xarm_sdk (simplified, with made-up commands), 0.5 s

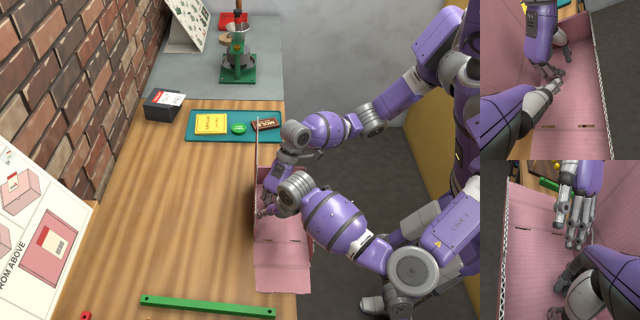R 492 -29 799, -8 -10 -99, 60 79 -13, 22, tips 15 28 124, 20 64 125, 4 66 125, -12 66 122. L 476 133 844, -17 29 -94, -47 81 34, 28, tips 56 -104 75, 26 -141 100, 4 -153 102, -17 -144 98. Base. Camera 566 803 1752, 4 -73 -69, -100 -5 -1
right.set_servo_cartesian([492.0, -29.4, 799.3, -172.7, 0.1, 143.1])
right.set_gripper_position(195)
right.move_thumb(15.0, 28.3, 124.1)
right.move_index(20.5, 64.4, 125.0)
right.move_middle(3.6, 66.4, 125.2)
right.move_ring(-12.2, 65.9, 121.7)
left.set_servo_cartesian([476.1, 132.9, 844.1, 160.0, -0.1, -149.6])
left.set_gripper_position(251)
left.move_thumb(56.0, -103.7, 74.6)
left.move_index(26.4, -140.8, 100.4)
left.move_middle(4.5, -153.4, 102.1)
left.move_ring(-16.8, -144.0, 98.1)
base.move(0.0, 0.0, 0.0)

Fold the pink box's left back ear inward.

right.set_servo_cartesian([490.7, -30.9, 791.4, -171.9, 0.0, 143.0])
right.set_gripper_position(272)
right.move_thumb(14.2, 28.0, 124.9)
right.move_index(21.5, 79.4, 127.0)
right.move_middle(3.3, 68.3, 126.4)
right.move_ring(-12.2, 66.0, 121.7)
left.set_servo_cartesian([477.5, 134.6, 842.6, 160.0, -0.1, -149.3])
left.set_gripper_position(247)
left.move_index(26.3, -143.2, 97.1)
left.move_middle(3.9, -152.9, 102.5)
left.move_ring(-19.4, -145.7, 95.7)
